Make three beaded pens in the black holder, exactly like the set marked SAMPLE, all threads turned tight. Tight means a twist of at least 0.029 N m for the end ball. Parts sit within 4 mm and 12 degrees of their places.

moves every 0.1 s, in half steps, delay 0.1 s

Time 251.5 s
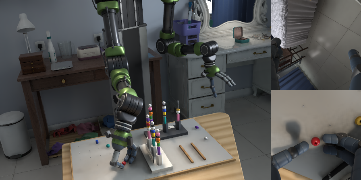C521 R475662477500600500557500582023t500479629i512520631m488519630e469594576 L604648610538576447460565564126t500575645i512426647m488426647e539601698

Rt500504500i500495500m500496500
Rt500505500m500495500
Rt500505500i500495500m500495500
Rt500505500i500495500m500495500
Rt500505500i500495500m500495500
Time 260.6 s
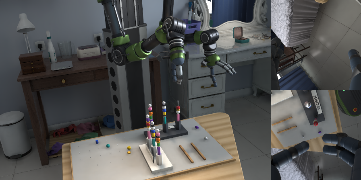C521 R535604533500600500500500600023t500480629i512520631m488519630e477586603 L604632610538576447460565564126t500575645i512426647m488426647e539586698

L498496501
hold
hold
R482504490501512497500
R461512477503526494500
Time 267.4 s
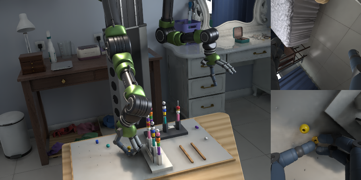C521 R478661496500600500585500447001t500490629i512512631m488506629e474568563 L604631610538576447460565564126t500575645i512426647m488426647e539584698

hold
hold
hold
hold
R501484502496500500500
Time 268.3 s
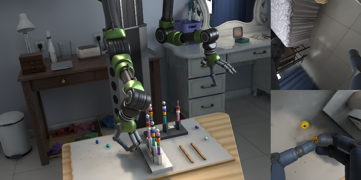C521 R478655495503599489586492449001t500490629i512512631m488506629e472575574 L604631610538576447460565564126t500575645i512426647m488426647e539584698

R497394511451480487500
R499372510454472490500t500502500i500494497
R503360510462466495500
R523364519472456500500
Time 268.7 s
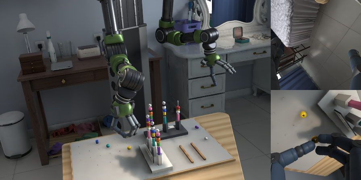C521 R478637496511594467590476464001t500490630i512511631m488506629e467583592 L604631610538576447460565564126t500575645i512426647m488426647e539584698

R546376531483444507500
R574406547495434512500t500504498i500495497
R597438561506428518500
R612466568512426521500
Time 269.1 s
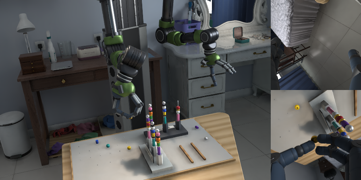C521 R487621502518592466598479496001t500490630i512511631m488506629e467584600 L604631610538576447460565564126t500575645i512426647m488426647e539584698

R620484573516424523500
R625492575517426525500
R625496575519426524500
R626498576519428524500
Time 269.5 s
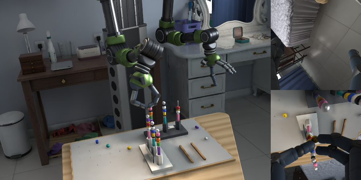C521 R506620513516597481594491533001t500490630i512511631m488506629e471584601 L604631610538576447460565564126t500575645i512426647m488426647e539584698

R626498576517428525500
R623498574517432525500
R619498571514438524500
R601500561512448521500
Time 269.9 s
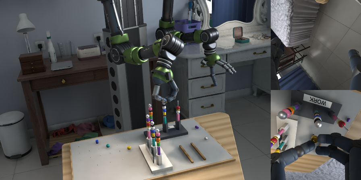C521 R525620524507600495577498564001t500490630i512511631m488506629e477583599 L604631610538576447460565564126t500575645i512426647m488426647e539584698

R581498550509460515500
R553498534506474510500
hold
hold
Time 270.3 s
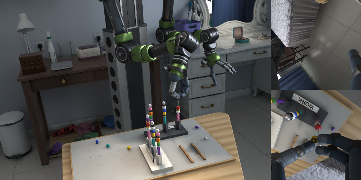C521 R536620530499600499564501577001t500490630i512511631m488506629e483582599 L604631610538576447460565564126t500575645i512426647m488426647e539584698

R502498503502498499500
hold
hold
R494510506
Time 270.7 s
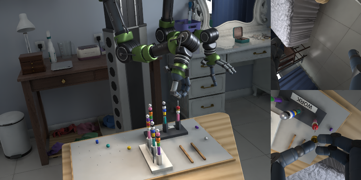C521 R536620531500600500563500577001t500490630i512511631m488506629e483582599 L604631610538576447460565564126t500575645i512426647m488426647e539584698

R488520512
R488528512
R492528510
R494530506
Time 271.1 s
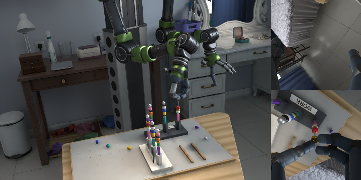C521 R535623532500600500563500577001t500490630i512511631m488506629e481582600 L604631610538576447460565564126t500575645i512426647m488426647e539584698

R497532502
R497532502
R498530501
R497522502
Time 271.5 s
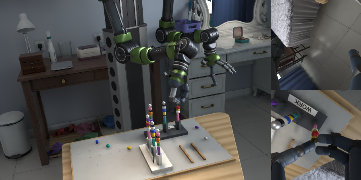C521 R535628532500600500563500577001t500490630i512511631m488506629e480583601 L604631610538576447460565564126t500575645i512426647m488426647e539584698

hold
hold
hold
hold
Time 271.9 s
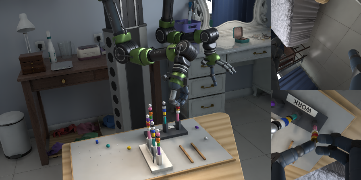C521 R534630532500600500564500577001t500490630i512511631m488506629e480583601 L604631610538576447460565564126t500575645i512426647m488426647e539584698

Rt500503498i500496498
Rt500501499i500499499
Rt500499500i500501500m500501500
Rt500497500i500502500m500502500
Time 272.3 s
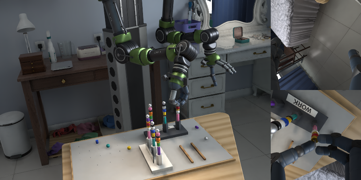C521 R534630532500600500564500577001t500490630i512511631m488506629e480583601 L604631610538576447460565564126t500575645i512426647m488426647e539584698

Rt500496500i500504500m500504500
Rt500494500i500506500m500508500
Rt500492500i500507500m500511501
Rm500510501
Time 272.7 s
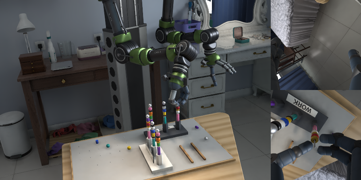C521 R534630532500600500564500577014t500484630i512517631m488513629e480583601 L604631610538576447460565564126t500575645i512426647m488426647e539584698

hold
hold
R500494500
R501476502
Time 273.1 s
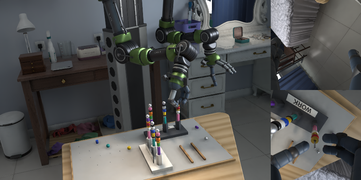C521 R534630532500600500564500577022t500480630i512520631m488519630e480583601 L604631610538576447460565564126t500575645i512426647m488426647e539584698

R506456503
R532450511
R560460518500498500500
R574506523500496500500
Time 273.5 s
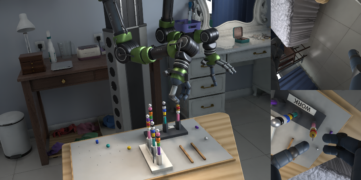C521 R538623533500600500563500577023t500480630i512520631m488519630e483582600 L604631610538576447460565564126t500575645i512426647m488426647e539584698

R573556522500494500500
R561598520500494500500
R549620515499494498500
R535626512
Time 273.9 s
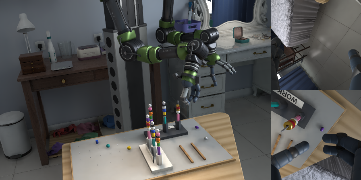C521 R548632536499600500561500579023t500480630i512520631m488519630e487580598 L604631610538576447460565564126t500575645i512426647m488426647e539584698

R528622512501496497500
R518604508501496497500
R511582507
R505552504
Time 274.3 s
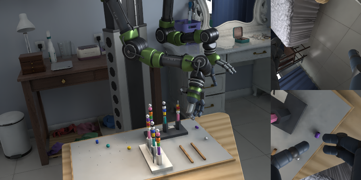C521 R552650537500600500560500580023t500480630i512520631m488519630e491579597 L604631610538576447460565564126t500575645i512426647m488426647e539584698

hold
hold
hold
hold
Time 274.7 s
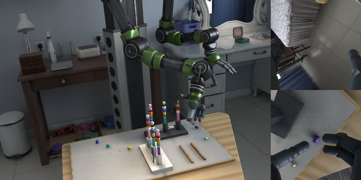C521 R553655537500600500559500581023t500480630i512520631m488519630e493578596 L604631610538576447460565564126t500575645i512426647m488426647e539584698

R497518502500504500500
R495534503498508501500
R495540503
R497536502
R498522501500502500500
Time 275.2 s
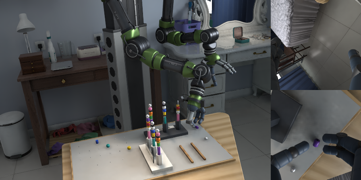C521 R553660537500600500562500579023t500480630i512520631m488519630e494577596 L604631610538576447460565564126t500575645i512426647m488426647e539584698

hold
hold
hold
hold
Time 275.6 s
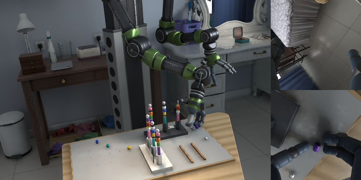C521 R553662537500600500562500578022t500480629i512520631m488519630e495577595 L604631610538576447460565564126t500575645i512426647m488426647e539584698

Rt500505500i500494499m500496500
R499502503
Rm500496500
Rt500505500i500495500m500495500
Rt500505500i500495500
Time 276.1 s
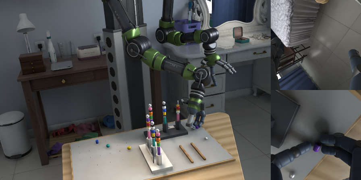C521 R553662537500600500562500578014t500484629i512514630m488516630e495577595 L604631610538576447460565564126t500575645i512426647m488426647e539584698

Ri500495500m500496500
Rt500505500i500495500m500495500
Rt500504500i500495500
Rt500500501i500495500m500500501
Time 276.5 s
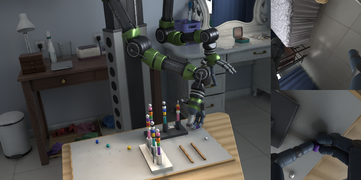C521 R553662537500600500562500578004t500488629i512508630m488511631e495577595 L604631610538576447460565564126t500575645i512426647m488426647e539584698

Rt500501499i500500499m500499499
Rt500503498i500500499m500498498
Ri500500499m500496498
R497498502t500504498
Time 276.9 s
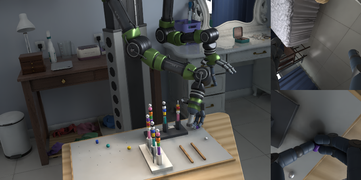C521 R553662537500600500562500578002t500489629i512506630m488511630e495577595 L604631610538576447460565564126t500575645i512426647m488426647e539584698

R497490502t500503499
R498484501
R498478501i500499499
R498480501m500496498
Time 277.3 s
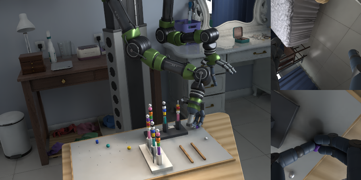C521 R553661537500600500562500578001t500490629i512506629m488511631e495577595 L604631610538576447460565564126t500575645i512426647m488426647e539584698

R498486501
hold
hold
hold
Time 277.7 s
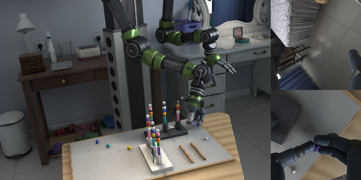C521 R553659537500600500562500578001t500490629i512505629m488511631e494578596 L604631610538576447460565564126t500575645i512426647m488426647e539584698

R498488501500492507500
R498478504499482514500
R497474506498466529500
R495478508498450540500
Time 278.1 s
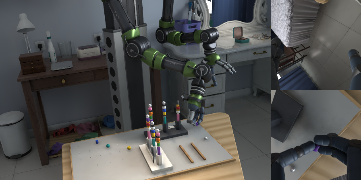C521 R552657538496600500558503581001t500490629i512505629m488511631e494577596 L604631610538576447460565564126t500575645i512426647m488426647e539584698

R496484509499440549500
R494490510498434555500
R493490511499432557500
R492492514499430557500
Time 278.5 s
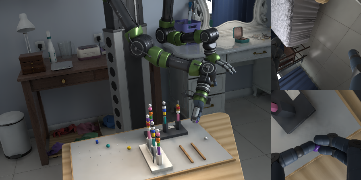C521 R551655539471596494528514595001t500490629i512505629m488511631e499576596 L604631610538576447460565564126t500575645i512426647m488426647e539584698

R490494515499430557500
R490496515497428558500
R489498516497430558500
R490500515497430558500
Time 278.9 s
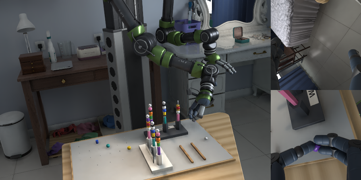C521 R549654541446581476481516597001t500490629i512505629m488511631e503575600 L604631610538576447460565564126t500575645i512426647m488426647e539584698

R489502513499430557500
R491504512499430557500
R490504511499428557500
R488506512499428557500
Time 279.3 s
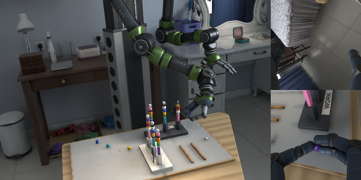C521 R548654542437562453443505582001t500490629i512505629m488511631e501576604 L604631610538576447460565564126t500575645i512426647m488426647e539584698

R490508511499430557500
R490512511498432555500
R492516510496440549500
R492518507498450540500
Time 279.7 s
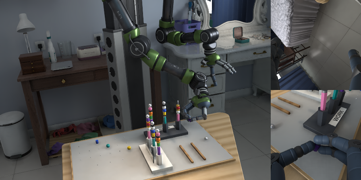C521 R547655543443544431419484557001t500490629i512505629m488511631e495579609 L604631610538576447460565564126t500575645i512426647m488426647e539584698

R494522506499466526500
R495522503
R497518502
hold
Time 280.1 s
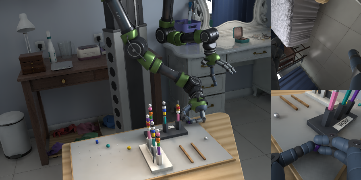C521 R546658543449537423414475545001t500490629i512505629m488511631e493580610 L604631610538576447460565564126t500575645i512426647m488426647e539584698

R498504501
hold
R498500501500500500500
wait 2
Rt500502500
Rt500501500m500499499
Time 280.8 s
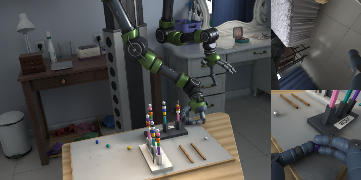C521 R546659543449537423414475544001t500490629i512505629m488511631e493580609 L604631610538576447460565564126t500575645i512426647m488426647e539584698

Rt500499500i500501500m500501500
Rt500498499i500502500m500502500
Rt500496499i500504500m500504500
Rt500496499i500505500m500505500
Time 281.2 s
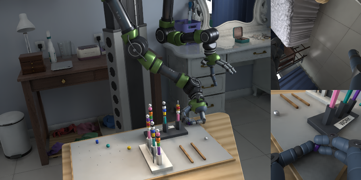C521 R546659543449537423414475544003t500489629i512506629m488511630e494580609 L604631610538576447460565564126t500575645i512426647m488426647e539584698

Rt500491500i500511501m500510500
Rt500493501i500510502
Rm500504500
Ri500504501
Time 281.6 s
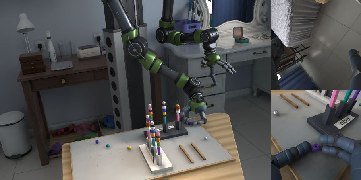C521 R546659543449537423414475544019t500481629i512515630m488519630e493580609 L604631610538576447460565564126t500575645i512426647m488426647e539584698

Rm500499500
hold
Ri500501500
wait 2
R503478510
R507460517502502499500
R510446517507508489500
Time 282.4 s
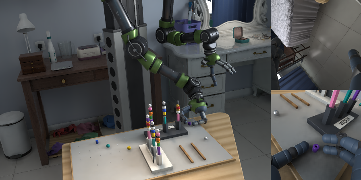C521 R547658544449537423414475544023t500479629i512519631m488520630e492581610 L604631610538576447460565564126t500575645i512426647m488426647e539584698

R506444510515518477500
R503456505523528463500
R502470499528536453500
R501484497531542447500
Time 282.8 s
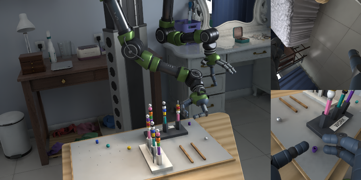C521 R548650546447550431416481551023t500479629i512519631m488520630e486583611 L604631610538576447460565564126t500575645i512426647m488426647e539584698

R501490497534544443500
R499494498535544442500
R499498498535544442500
R499498498535544442500
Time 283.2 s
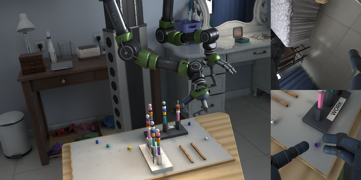C521 R548650546453575454426495567023t500479629i512519631m488520630e482583610 L604631610538576447460565564126t500575645i512426647m488426647e539584698

R498500497533546441500
R496502498534546440500
R496504498534544443500
R496506498534542443500
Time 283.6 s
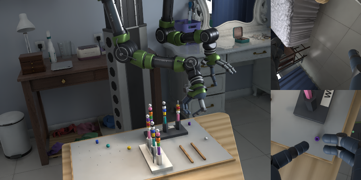C521 R549650546469592476441502581023t500479629i512519631m488520630e478584609 L604631610538576447460565564126t500575645i512426647m488426647e539584698

R496510498531540449500
R496518498525532460500
R497524499516522472500
R498520501
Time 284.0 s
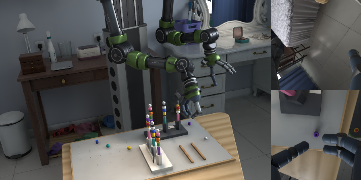C521 R549653546495600497462501593023t500479629i512519631m488520630e472585610 L604631610538576447460565564126t500575645i512426647m488426647e539584698

R498512501
hold
hold
hold
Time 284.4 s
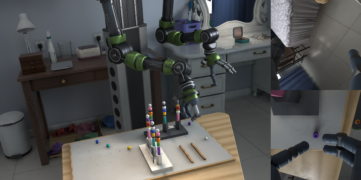C521 R549655546500600500465500594023t500479629i512519631m488520630e472585610 L604631610538576447460565564126t500575645i512426647m488426647e539584698

R498518501502500499500
R497534502
R498540501
R498536501
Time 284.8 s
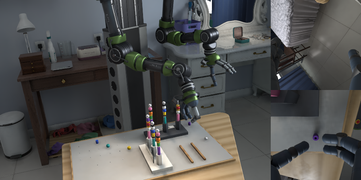C521 R549659546500600500465499594023t500479629i512519631m488520630e472585609 L604631610538576447460565564126t500575645i512426647m488426647e539584698

hold
hold
hold
R498500501
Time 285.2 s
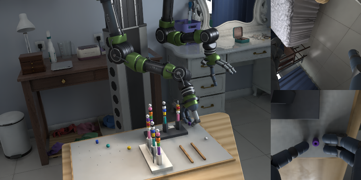C521 R549662546500600500465499594023t500479629i512519631m488520630e473585609 L604631610538576447460565564126t500575645i512426647m488426647e539584698

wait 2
Rt500505500i500495500m500495500
hold
Rt500505500i500495500
Rt500505500i500495500m500495500
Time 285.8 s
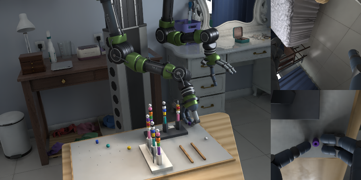C521 R549662546500600500465500594014t500484629i512515631m488516630e473585609 L604631610538576447460565564126t500575645i512426647m488426647e539584698

Rt500505500i500495500m500495500
Rt500505500i500495500
Rt500505500i500495500m500495500
Rt500499500i500500499m500495500
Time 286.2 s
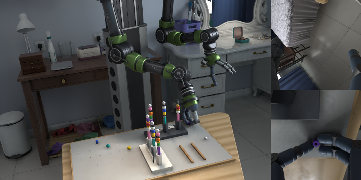C521 R549662546500600500465500594005t500489630i512511631m488511630e473585609 L604631610538576447460565564126t500575645i512426647m488426647e539584698

Ri500500499
Rm500495500
Rt500503499i500498499m500500499
Rt500505498i500496499m500500499
